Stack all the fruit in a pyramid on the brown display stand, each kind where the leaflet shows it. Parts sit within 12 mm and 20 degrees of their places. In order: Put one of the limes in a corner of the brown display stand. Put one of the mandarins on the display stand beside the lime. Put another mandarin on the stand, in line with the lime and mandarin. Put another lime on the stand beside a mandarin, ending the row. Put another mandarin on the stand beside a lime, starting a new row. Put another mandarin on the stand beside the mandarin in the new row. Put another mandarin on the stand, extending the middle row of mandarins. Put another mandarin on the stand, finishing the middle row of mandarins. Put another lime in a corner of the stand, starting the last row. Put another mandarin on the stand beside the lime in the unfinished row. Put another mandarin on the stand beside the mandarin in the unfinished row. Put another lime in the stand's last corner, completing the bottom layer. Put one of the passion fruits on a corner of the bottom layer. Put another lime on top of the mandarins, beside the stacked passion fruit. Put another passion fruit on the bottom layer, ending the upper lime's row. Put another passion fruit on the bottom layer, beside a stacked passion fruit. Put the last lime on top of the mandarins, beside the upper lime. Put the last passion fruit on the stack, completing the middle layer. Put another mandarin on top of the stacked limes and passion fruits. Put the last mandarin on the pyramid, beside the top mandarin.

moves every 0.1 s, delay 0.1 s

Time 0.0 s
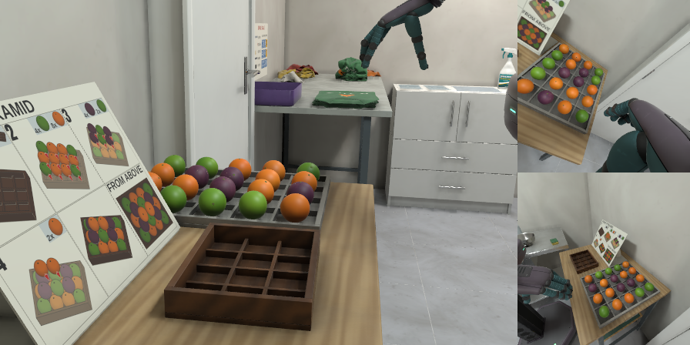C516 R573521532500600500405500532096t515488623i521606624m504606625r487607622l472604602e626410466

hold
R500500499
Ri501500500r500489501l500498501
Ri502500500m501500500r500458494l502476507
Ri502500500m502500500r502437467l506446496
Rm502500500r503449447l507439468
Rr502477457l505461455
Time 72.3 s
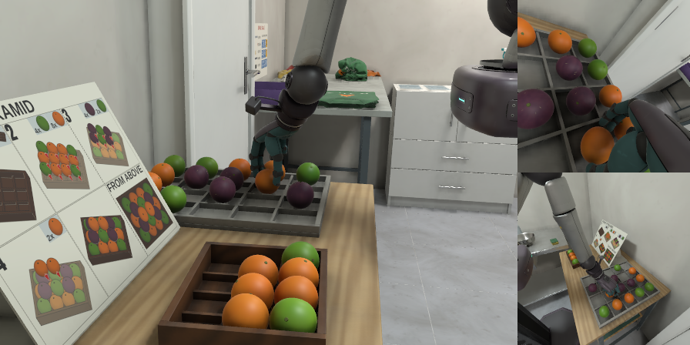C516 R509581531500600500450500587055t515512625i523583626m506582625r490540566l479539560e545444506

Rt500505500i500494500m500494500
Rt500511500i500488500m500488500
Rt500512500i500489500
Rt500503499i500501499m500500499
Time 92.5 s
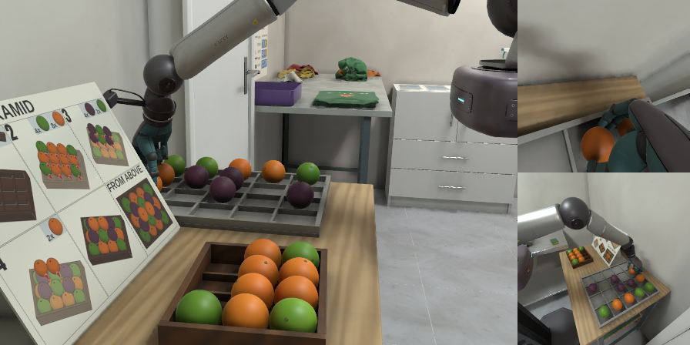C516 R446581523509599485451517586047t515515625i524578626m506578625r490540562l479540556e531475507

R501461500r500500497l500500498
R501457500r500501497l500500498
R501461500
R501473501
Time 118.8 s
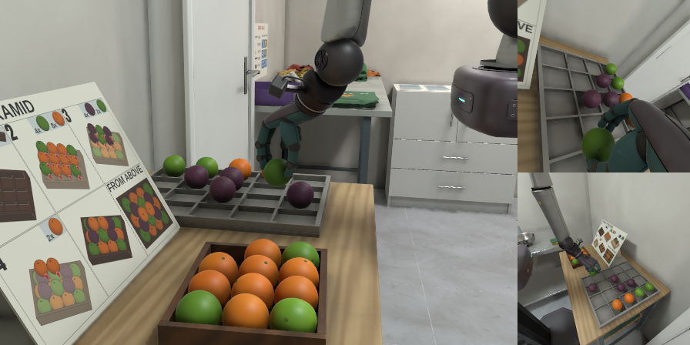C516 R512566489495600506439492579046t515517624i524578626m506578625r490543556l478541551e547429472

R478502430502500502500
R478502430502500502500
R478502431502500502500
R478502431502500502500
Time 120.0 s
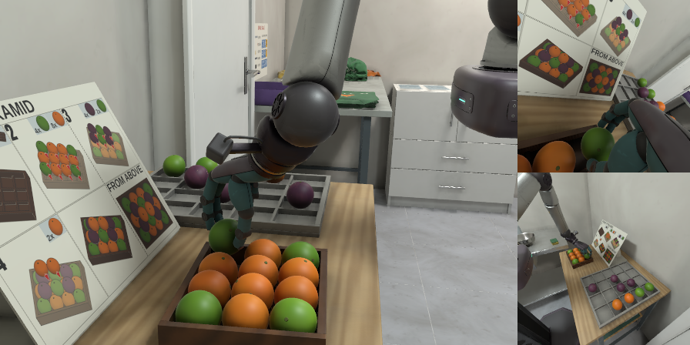C516 R492576434491599512440485578046t516516624i524578626m506578625r490543556l478541551e537448440

R501513500t500503500i500499500m500499500
R501507501t501499500i500501500m500501500
R501502501t501497500i500503500m500503500
Rt500495500i500505500m500505500
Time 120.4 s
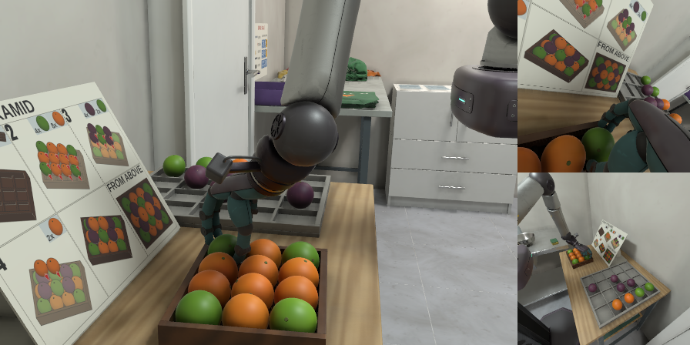C516 R492580433491599512440485578049t516515625i524579626m506579625r490543556l478541551e535453438

Rt499494500i500505500r500499504l500499504
Rt499496500i500503500l500499503
Rr500498507l501498506
Rt499500500r500499504l501500503
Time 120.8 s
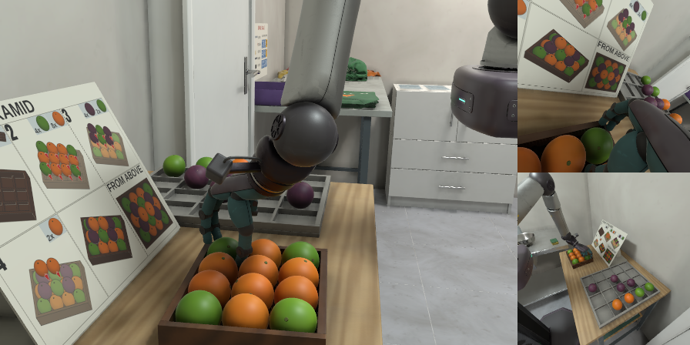C516 R492580433491599512440485578059t516510625i524584626m506584625r490541559l478540554e535453438

R501492501r500500502l500500503
R501480501r500500502l500500502
R505469510500501500500t500497500i500503500m500503500r500500502
R512465526500502500500r500500502
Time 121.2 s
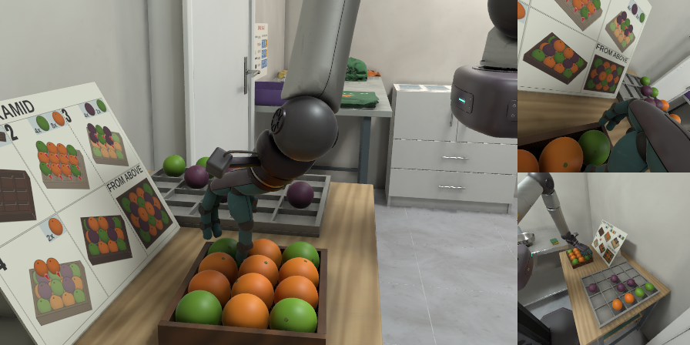C516 R492577433491599512440485578059t515509625i524584626m506584625r490541563l478540558e535452439

R520469544499504499500r500500502l501500501
R525479557498505499500
R528488564497506498500
R529494566496507498500
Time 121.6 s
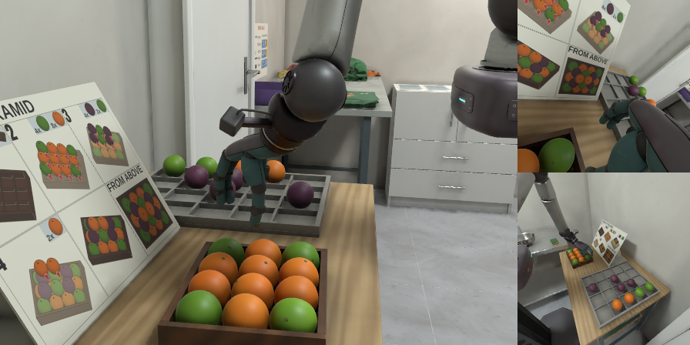C516 R498568446492599511443486581064t515507625i524587626m506587625r490541566l479540559e540441446

R530497567496508498500
R530498567496508498500
R530499567496508497500
R530499567496508497500
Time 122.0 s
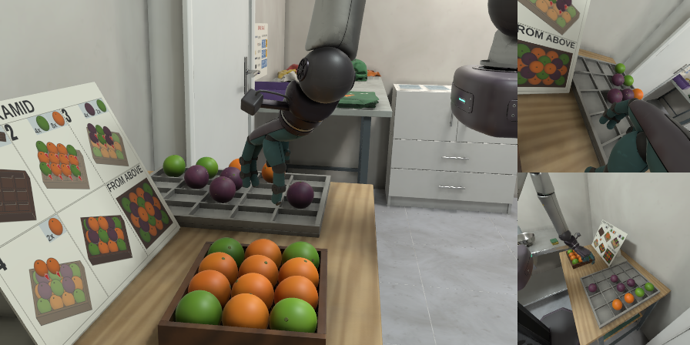C516 R507568467495600507449491586065t515507625i524587626m506587625r490541566l479540559e543435457

R530499568496508497500
R530499567496508498500
R530500566497508498500
R529502564497507498500
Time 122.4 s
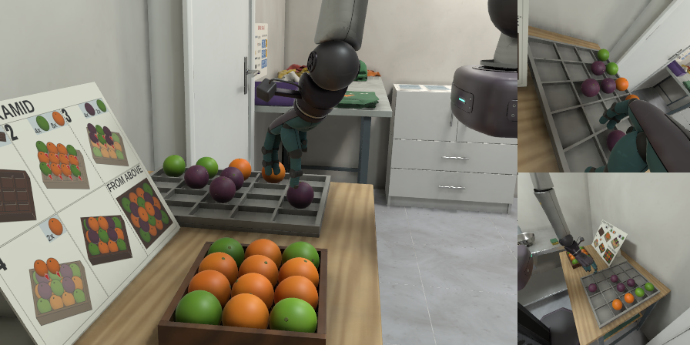C516 R516568488498600503456497590065t515507625i524587626m506587625r490541566l479540559e545431468

R525505556498506498500
R521509544498504499500
R514510528499503499500
R508507515
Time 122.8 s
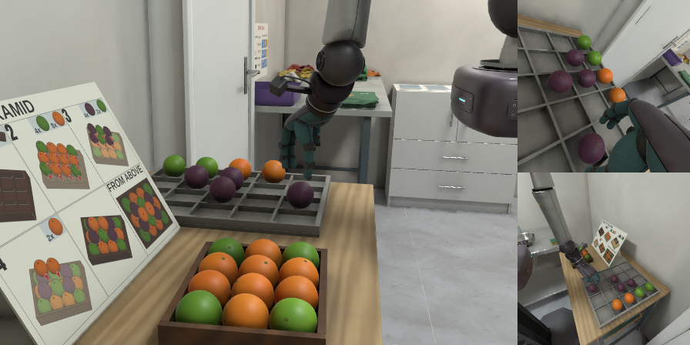C516 R524569505500600500462500593065t515507625i524587626m506587625r490541566l479540559e547430478

hold
hold
hold
R501510501
R501520501
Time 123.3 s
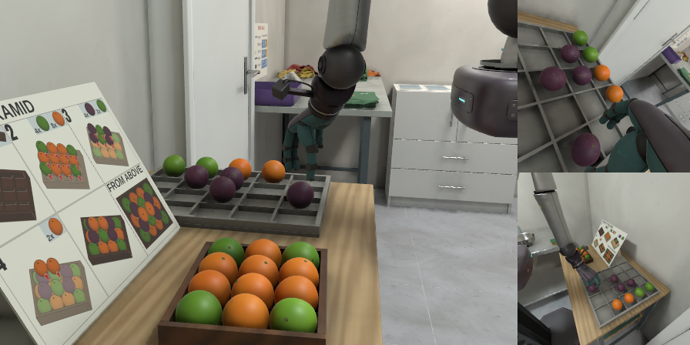C516 R525571507500600500463500593065t515507625i524587626m506587625r490541566l479540559e546432481

R501527501
R501527500t500505500i500496500m500495500
R501522500
R501516500t500501500i500501500m500499500
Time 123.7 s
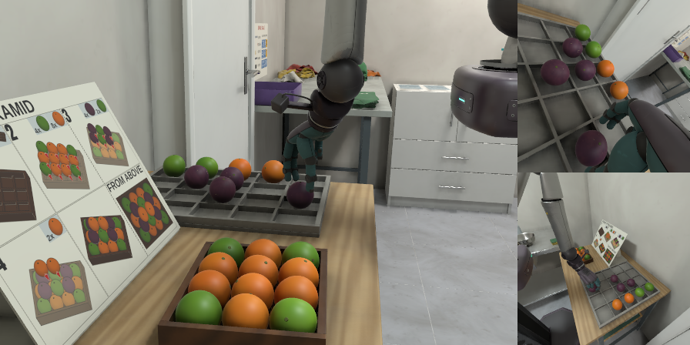C516 R525577508501600500463500593064t515507625i524587626m506587625r490541566l479540559e540438483

R501509500t500505500i500498500m500498500r500500499
Rt500499500i500500499m500499500r500500501
Rt500504500i500497500m500497500r500499500
Rt500504500i500496500m500495500r500500501
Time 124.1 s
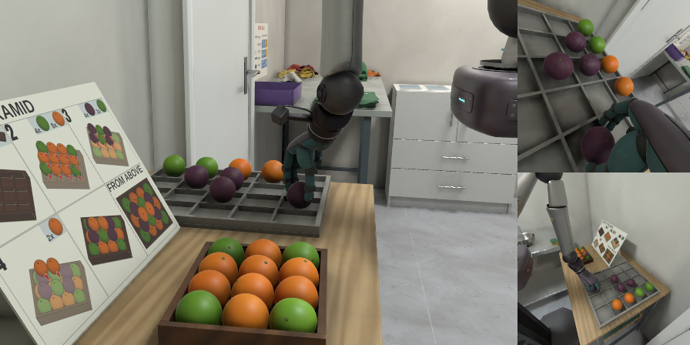C516 R525582508500600500463500593055t515512625i524583625m506582625r490541565l479540559e537443485

Rt500511500i500487500m500488500
Rt500506500
Rt500503499i500501500m500500499
Rt501509499i499502500m500500499r500500498l500500499
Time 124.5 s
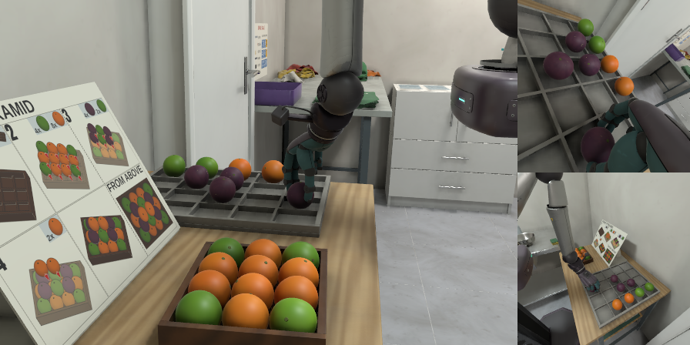C516 R525582508500600500463500593048t515513625i524576626m506576626r490540566l479540559e537443485

Rt501515498i499501499m500499498r500500497l500500497
R501498501t500512499i499497500m500496499
R501492501t500511498i500493499m500492498r500500497
R501484501r500500497l501501498
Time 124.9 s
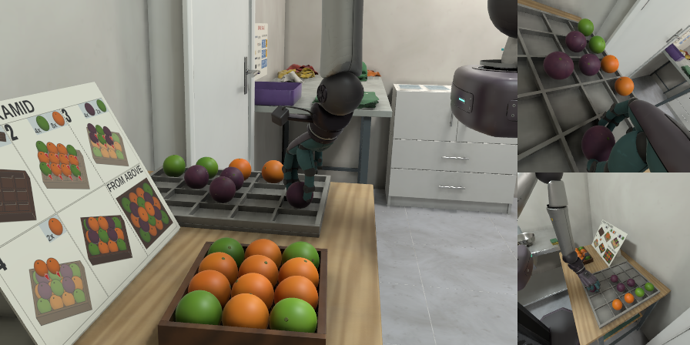C516 R525582508500600500463500593047t516517624i524580625m506579625r490540564l479540557e537443485

R501471500l501501498
R501462500t500511499r500500497l501501498
R501458500l500500498
R501462499t501512499r500501497l500500498
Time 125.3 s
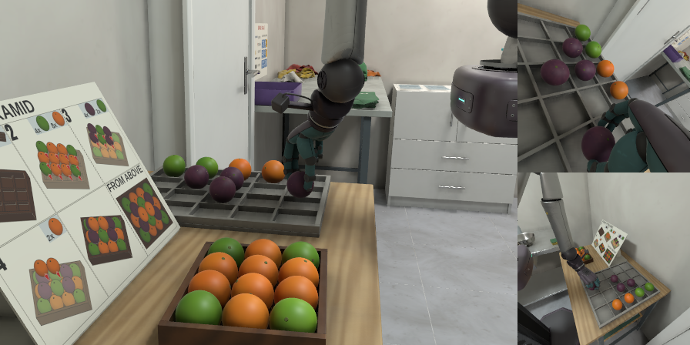C516 R525575508500600500463500593046t515516624i524578625m507578625r490540561l479541555e542436482

R501473500
Rr500501498l500501498
hold
Rr500501498
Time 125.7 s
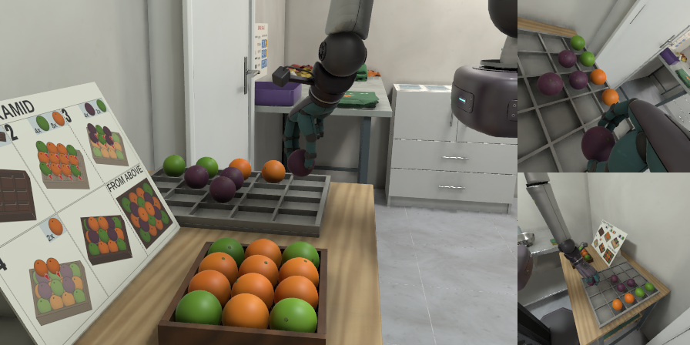C516 R525565508500600500463500593046t515516624i524578625m507577625r490541558l479541552e550427478

hold
hold
R499498487500499500500
R497498472
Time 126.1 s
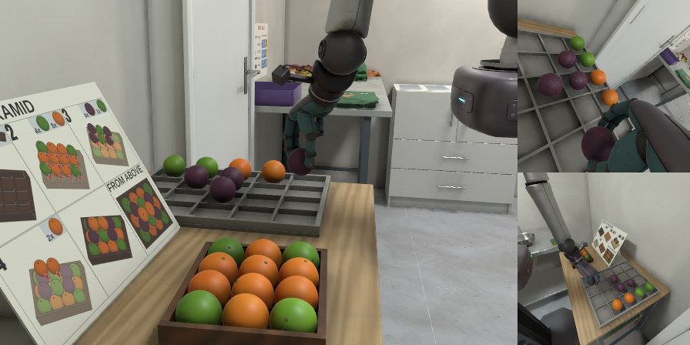C516 R525565508500600500463500593046t515516624i524578625m507577625r490542556l478542551e551426478

R494497452500497500500
R492497438500496500500
R491496430500495500500
R491496427500495500500
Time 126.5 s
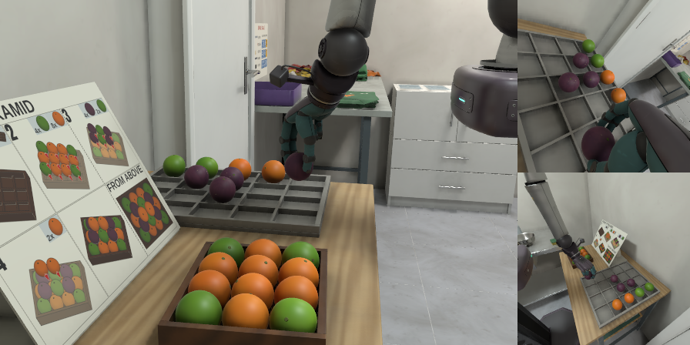C516 R522564493500600500460500592046t515516624i524578625m507577625r490542556l478542551e551426471

R491496426500495500500
R491496426499494500500
R491496426499494500500
R491496426499493500500
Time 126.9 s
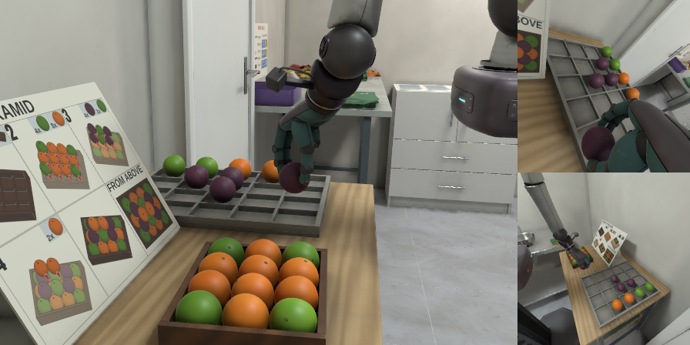C516 R519563469500600500455500589046t515516624i524578625m507577625r490542556l478542551e551426461

R490496426500494500500
R490496426500493500500
R490496426499494500500
R491496426499494500500
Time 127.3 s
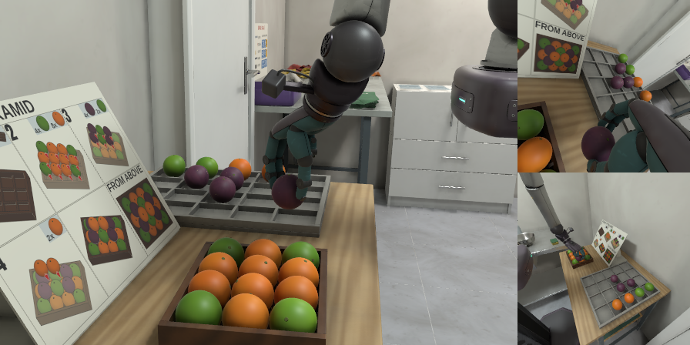C516 R515562446500600501449499586046t515516624i524578625m507577625r490542556l478542551e550428452

R491496426499494500500
R491496426500494500500
R491497426500494500500
R491499428500495500500
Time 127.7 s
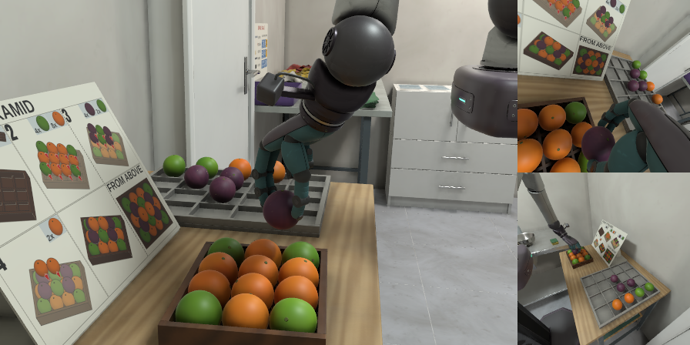C516 R512561422500600500443500582046t515516624i524578625m507577625r490542556l478542551e548433444

R492505433499495500500
R493512441
R495521458
R498527475
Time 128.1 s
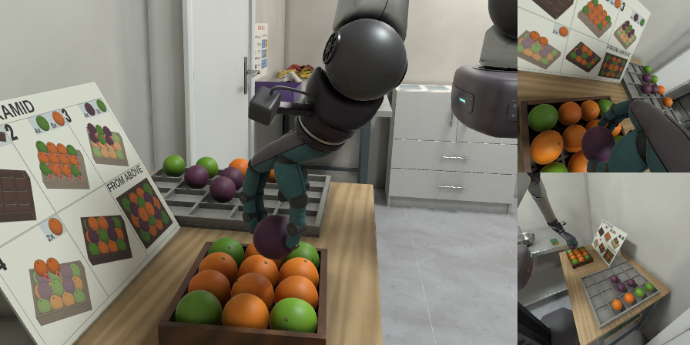C516 R509563401501600500440500580046t515516624i524578625m507577625r490542556l478542551e545441434

R500527490500499501500
R501522497t501509499i499496500m500495499r500501500
R500513500t500503500i500499500m500498500
R501507501t500499500i500501500m500501500r500499500
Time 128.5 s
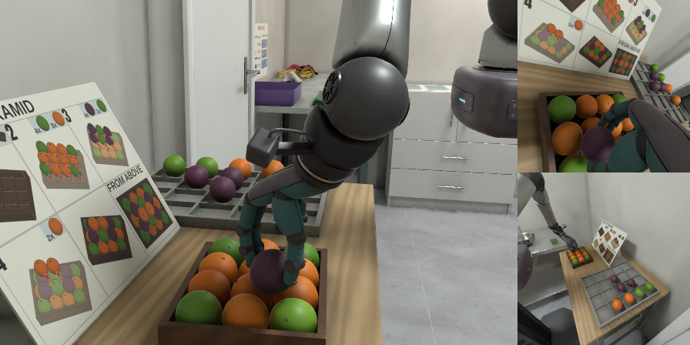C516 R508571396500600500439500579046t516516625i524578625m507578625r490542556l478542551e543449428

Rt500497500i500503500m500503500r500499500
Rt500495500i500505500m500505500
Rt500494500i500505500m500506500r500500503l500499501
R501499500t500496500i500503500m500503500r500499504l500498505
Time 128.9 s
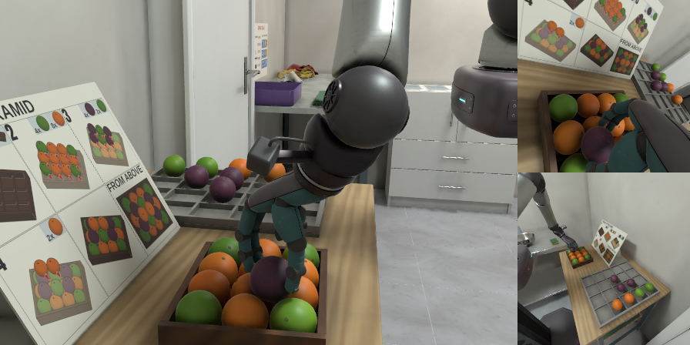C516 R508572397500600500439500579055t516512625i524582625m507582625r490542556l478542551e542450427

Rt500499500r500499507l500499504
Rl500499503
R501492501r500500504l500500502
R501479502
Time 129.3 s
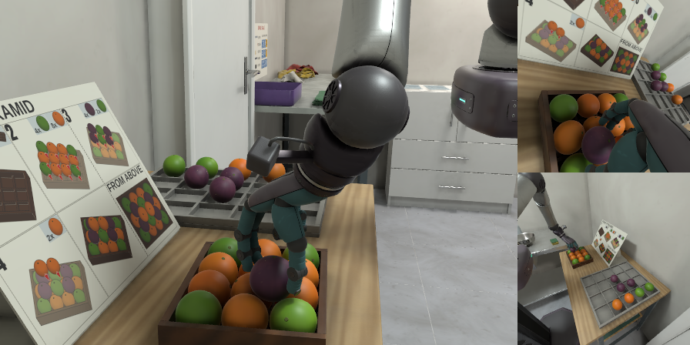C516 R508572396500600500439500579059t515510625i524584625m507584625r491540563l478540556e542450427

R499469512t500497500i500503500m500503500r499500502l501500502
R495466530500501500500e508469525
R490472550500502500500l500500502e507468532
R487482563500503500500r500500501
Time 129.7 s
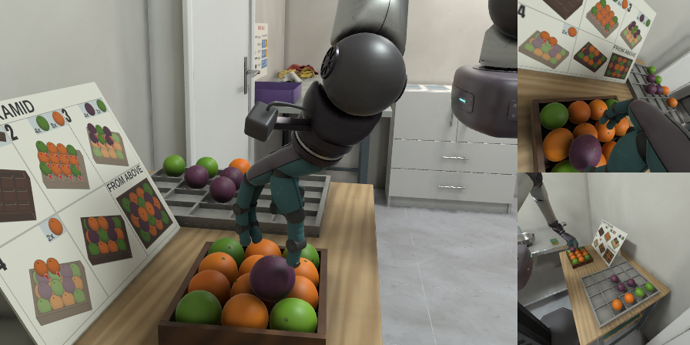C516 R507564401500600500439500579064t515507625i524587625m507586625r490540565l479540558e544444431

R486492570500503500500l500500501
R486499572500503500500
R486501572500503500500
R486502572500504500500l501499501
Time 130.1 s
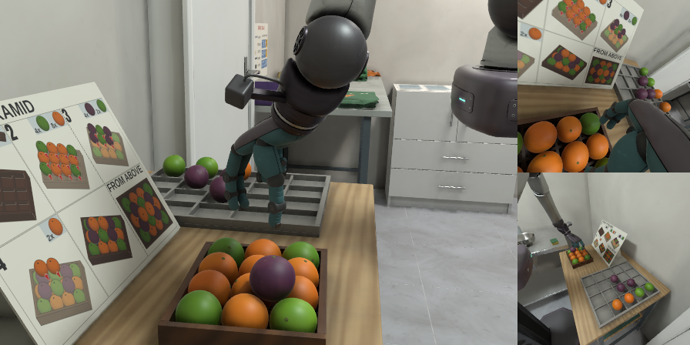C516 R502561422500600500442500581065t515507625i524587625m507587625r490540566l478540559e545436443

R485502573500504500500
R486503573500504500500
R486503573500504500500
R486503573500504500500
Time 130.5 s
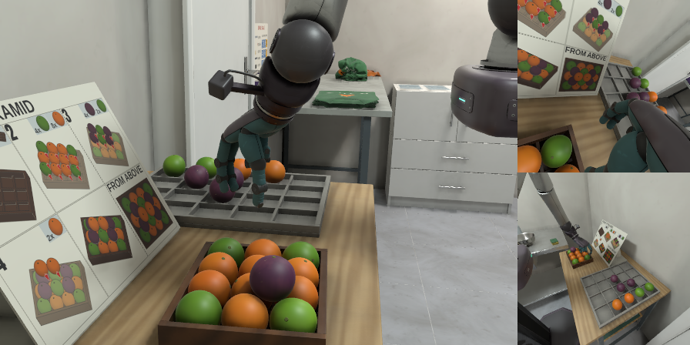C516 R498562442500600500445500583065t515507625i524587625m507587625r490540566l479539560e544433454

R486502573500504500500e499498528
R485502573500504500500
R485502573500504500500
R485502573500504501500
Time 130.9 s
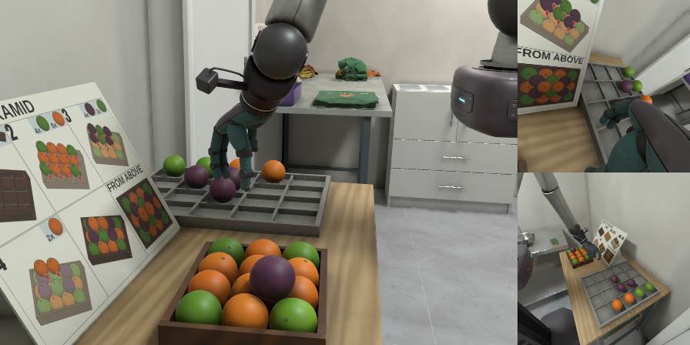C516 R492563468501600500449501586065t515507625i524587625m507587625r490540566l479539560e544432463

R486502573500504501500
R486503573500504501500
R486503573500504500500
R485503573500504500500
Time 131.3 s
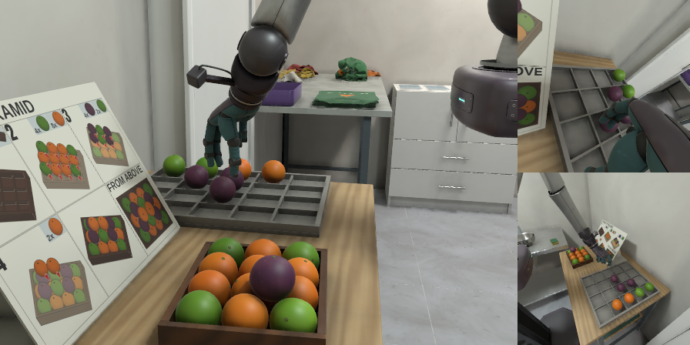C516 R487564491500600500452500588065t515507625i524587625m507587625r490540566l479539560e543433473

R486502573501504500500
R486502573501504501500
R486503572501504501500
R485502573500504501500
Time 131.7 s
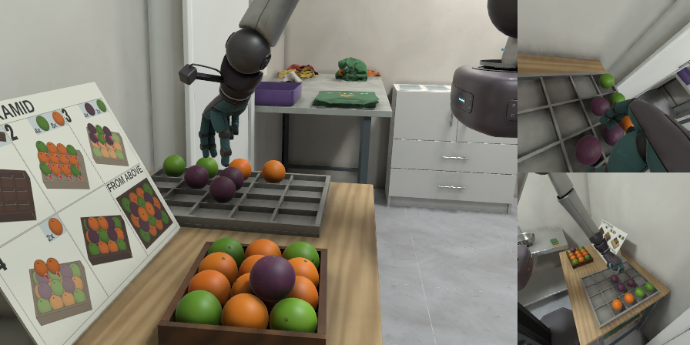C516 R483565514500600500456500590065t515507625i524587625m507587625r490540566l479539560e542437484

R485503572500504500500
R485502573500504500500
R486504571500503500500
R487505570500503501500
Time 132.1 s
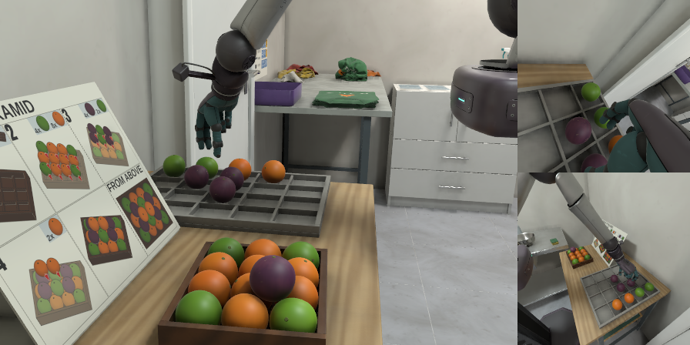C516 R478566537501600500460500592065t515507625i524587625m507587625r490540566l479539560e542442497

R488508560
R491511547500502501500e498526525
R494511530e496521515
R497507516e496513506
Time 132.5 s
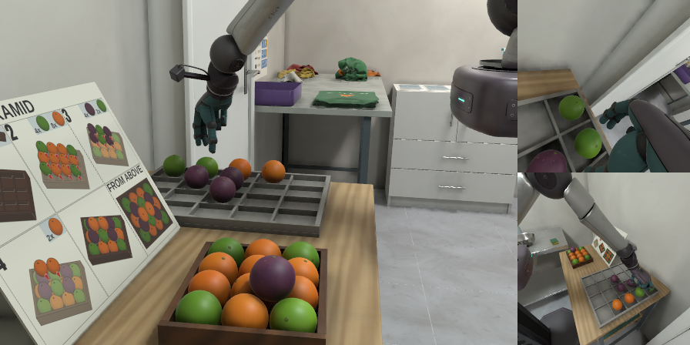C516 R474569556500600499463501593065t515507625i524587625m507587625r490540566l479539560e543451509

Re498506502
hold
hold
hold
R501510499
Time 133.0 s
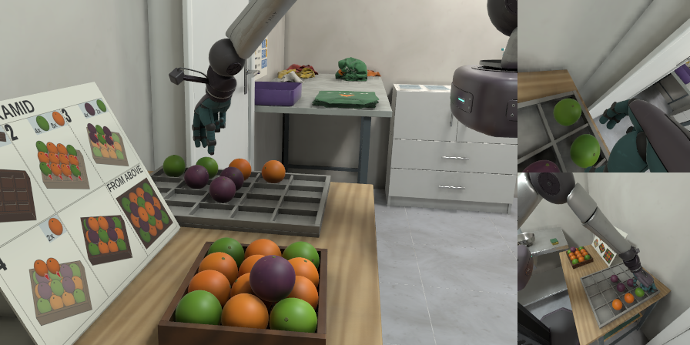C516 R473571558500600499463500593065t515507625i524587625m507587625r490540566l479539560e542454511

R501520499
R502527499
R501527499t500504500i500495500m500495500
R501522499
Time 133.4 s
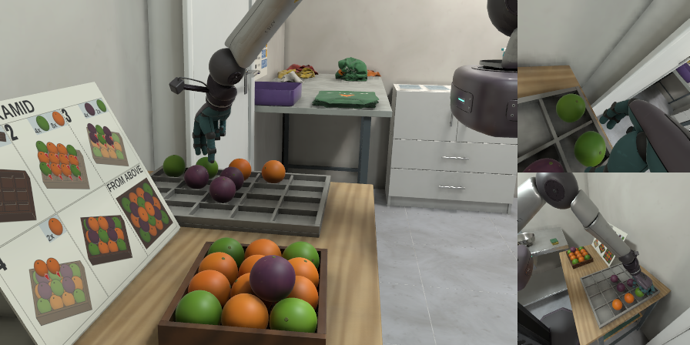C516 R473575558500600499463500593065t515507625i524587625m507587625r490540566l479539560e540457511

R501516499
R501509500t500503500r500500499l500500499
Rt500507499i499496500m500497499r500500497l500501498
Rt500501500i500499500m500499500r500500499l500501500
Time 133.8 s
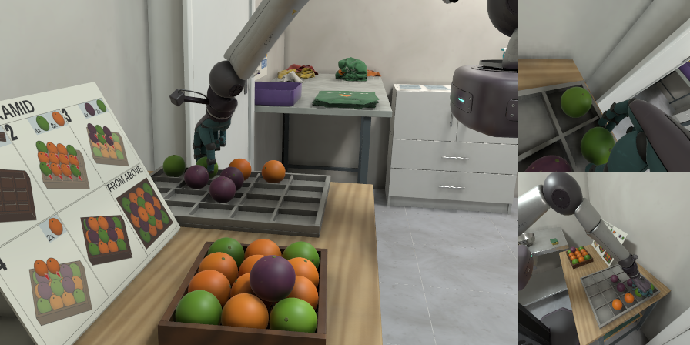C516 R473582558500600500463500593055t516511625i524582625m507582625r490540566l479539559e538461511

Rt499504500i500495500m500495500r500500501l500500501
Rt499501500i500499500m500498500
Rt500506500i500497500r500500499l500500499
Rt501511499i499497500m500497500r500500497l501500497
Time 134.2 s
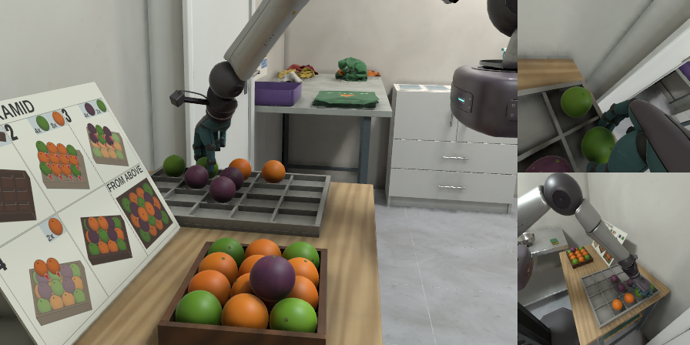C516 R473582558500600500463500593051t515513624i524579625m507579625r490540566l478539560e538462511

R501498500t501512498i499495499m500496499
R501492500t501511499r500500497l501501497
R501483500t501511498i500492499m499493498r500500497
R501470500l500500498
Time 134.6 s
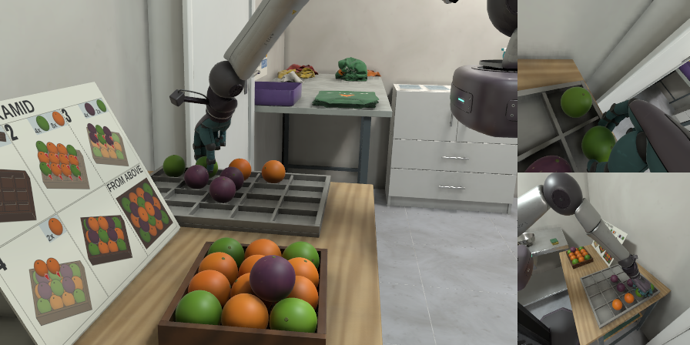C516 R473581558500600499463500593048t515516624i523579625m507579625r490540562l479540556e538462511

R502461500i500493500m500494499r500500497l500500498
R501457500
R501461499r500501497l500501498
R501473499
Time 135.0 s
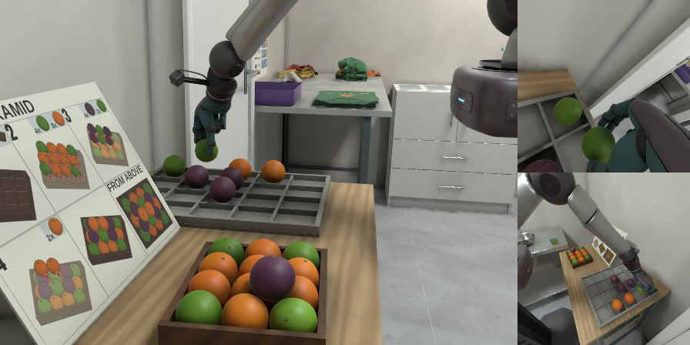C516 R473570558500600500463500593047t515516624i524578626m507578625r490540559l479540554e542454511

R501485499r500501498l500501498
R501494499
hold
Rr500501499l500501499
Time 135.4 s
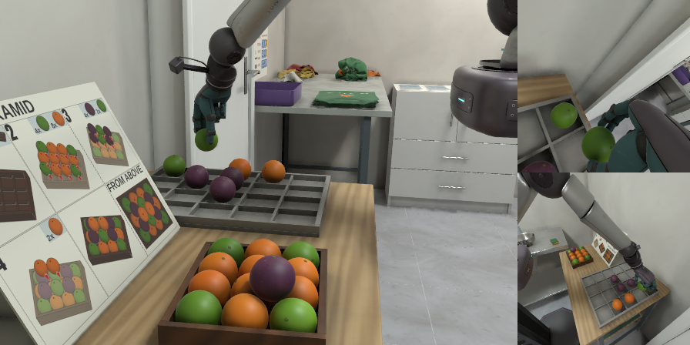C516 R473565558500600500463500593047t515516624i524578626m507578625r490541557l478541552e545450511

hold
R503499492
R506498479r499501499
R511498461501499500500e494484473
R515497444501498500500e494478463
